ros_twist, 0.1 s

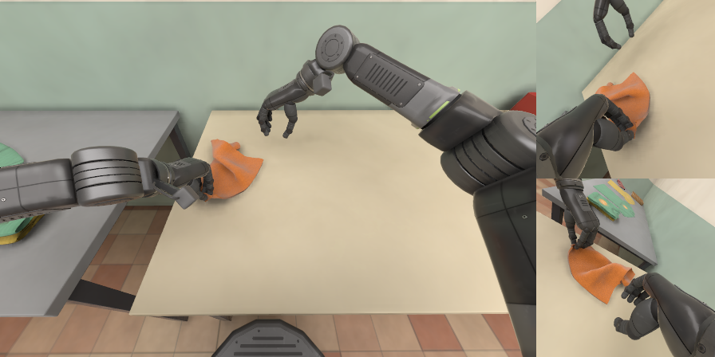R 630 -23 115, 1 4 -100, 25 97 4, 37, tips 15 21 124, 21 73 125, 4 73 125, -12 74 122, -28 76 109. L 478 158 36, 9 -4 -100, -93 36 -10, 1, tips 15 -37 125, 20 -53 126, 4 -53 125, -12 -47 122, -28 -49 109. Base. Head 0 34. Camera 204 1 403, 66 0 -75, 0 -100 0

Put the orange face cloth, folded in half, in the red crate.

right_twist: {linear: {x: 0.008, y: 0.096, z: -0.074}, angular: {x: -0.06, y: 0.00, z: 0.67}}
right_gripper: {position: 0.038}
right_thumb: {thumb_x: 0.000, thumb_y: 0.000, thumb_z: 0.000}
right_index: {index_x: 0.000, index_y: 0.000, index_z: 0.000}
right_middle: {middle_x: 0.000, middle_y: 0.000, middle_z: 0.000}
right_ring: {ring_x: 0.000, ring_y: 0.000, ring_z: 0.000}
right_little: {little_x: 0.000, little_y: 0.000, little_z: 0.000}
left_twist: {linear: {x: 0.001, y: 0.003, z: -0.001}, angular: {x: 0.00, y: 0.00, z: 0.00}}
left_gripper: {position: 0.000}
left_thumb: {thumb_x: 0.000, thumb_y: 0.000, thumb_z: 0.000}
left_index: {index_x: 0.000, index_y: 0.000, index_z: 0.000}
left_middle: {middle_x: 0.000, middle_y: 0.000, middle_z: 0.000}
left_ring: {ring_x: 0.000, ring_y: 0.000, ring_z: 0.000}
left_little: {little_x: 0.000, little_y: 0.000, little_z: 0.000}
cmd_vel: {linear: {x: 0.000, y: 0.000}, angular: {z: 0.00}}
head: {pan: 0.00, tilt: 0.00}
